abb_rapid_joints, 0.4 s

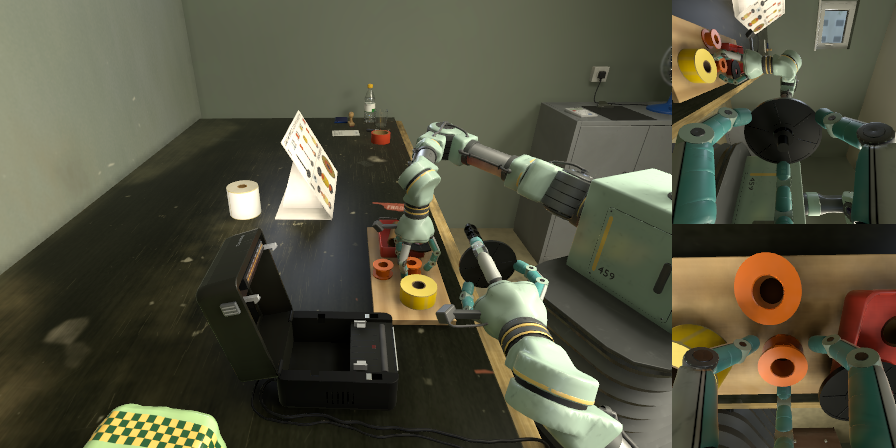R joints 114 72 -111 128 -117 105 -18, 364 -351 858, 0 -1 -100, -79 -62 0, 63, tips 0 -40 147, 34 20 147, -34 20 147. L joints 61 25 -38 100 -68 79 -39, 421 -25 1080, -37 -93 0, 47 -19 86, 80, tips 0 47 146, 42 -25 146, -42 -25 146. Torso joints 237. Base. Camera 824 402 1456, -28 -83 -48, -94 33 -1
T_ROB_R: MoveAbsJ [113.6,72.1,-111.0,127.5,-117.2,105.3,-17.6], vmax, fine, tool0;
T_ROB_R: g_MoveTo 62.9;
T_ROB_R: Set_thumb [0.0,-39.7,146.9];
T_ROB_R: Set_index [33.8,19.9,146.7];
T_ROB_R: Set_middle [-34.2,19.7,146.9];
T_ROB_L: MoveAbsJ [60.9,25.5,-37.9,99.6,-68.5,78.7,-39.2], vmax, fine, tool0;
T_ROB_L: g_MoveTo 80.1;
T_ROB_L: Set_thumb [0.0,47.1,146.2];
T_ROB_L: Set_index [41.6,-24.7,146.3];
T_ROB_L: Set_middle [-41.7,-25.1,146.3];
Set_torso [237.2];
Set_base [0.0,0.0,0.0];

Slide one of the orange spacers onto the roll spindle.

T_ROB_R: MoveAbsJ [113.7,72.1,-110.9,127.5,-117.1,105.5,-17.6], vmax, fine, tool0;
T_ROB_R: g_MoveTo 50.2;
T_ROB_R: Set_thumb [0.0,-32.3,147.0];
T_ROB_R: Set_index [29.8,16.9,146.7];
T_ROB_R: Set_middle [-29.2,16.7,146.9];
T_ROB_L: g_MoveTo 65.2;
T_ROB_L: Set_thumb [0.0,17.9,138.5];
T_ROB_L: Set_index [1.8,-4.5,131.3];
T_ROB_L: Set_middle [-0.8,-5.0,130.3];
Set_base [0.0,-0.1,0.0];
